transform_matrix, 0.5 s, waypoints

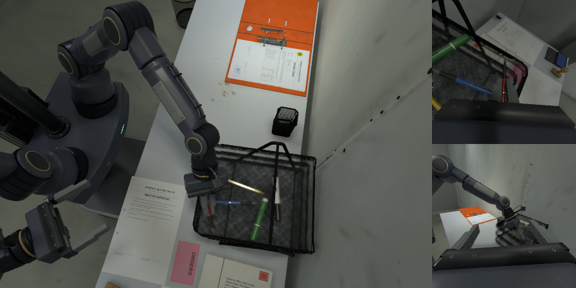R 337 -242 390, 68 73 -7, 73 -66 18, 110. L 569 -171 199, 19 -63 -75, -87 -46 16, 9. Camera 623 -267 971, -10 36 -93, 97 22 -1
right matrix: -0.085 0.728 0.680 0.337 0.174 -0.662 0.729 -0.242 0.981 0.180 -0.071 0.390; gripper: 0.110
left matrix: 0.445 -0.874 0.195 0.569 -0.623 -0.458 -0.634 -0.171 0.644 0.161 -0.748 0.199; gripper: 0.009

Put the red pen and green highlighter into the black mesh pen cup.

right matrix: -0.086 0.728 0.681 0.337 0.175 -0.661 0.729 -0.242 0.981 0.182 -0.070 0.391
left matrix: 0.098 -0.958 0.271 0.547 -0.836 -0.227 -0.500 -0.122 0.540 -0.178 -0.822 0.275; gripper: 0.000
